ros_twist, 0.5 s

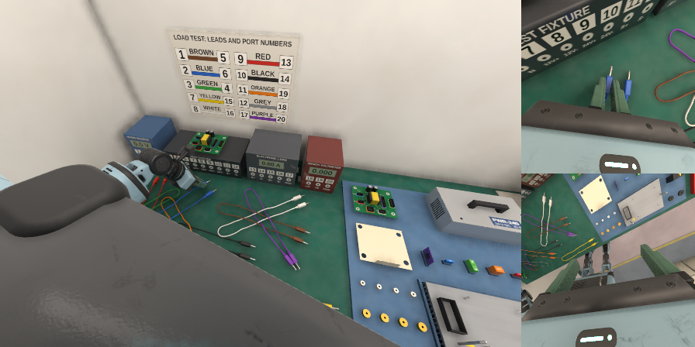R 378 -210 493, 0 0 -100, 0 -100 0, 110. L 448 462 34, 47 -19 -86, -41 -91 -2, 11. Base. Head 28 47. Camera 118 38 616, 60 31 -73, 46 -89 0

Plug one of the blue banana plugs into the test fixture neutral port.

right_twist: {linear: {x: 0.000, y: 0.000, z: 0.000}, angular: {x: 0.00, y: 0.00, z: 0.00}}
right_gripper: {position: 0.110}
left_twist: {linear: {x: -0.009, y: 0.134, z: 0.060}, angular: {x: -0.02, y: -0.04, z: 0.89}}
left_gripper: {position: 0.000}
cmd_vel: {linear: {x: 0.000, y: 0.000}, angular: {z: 0.000}}
head: {pan: 0.00, tilt: 0.00}
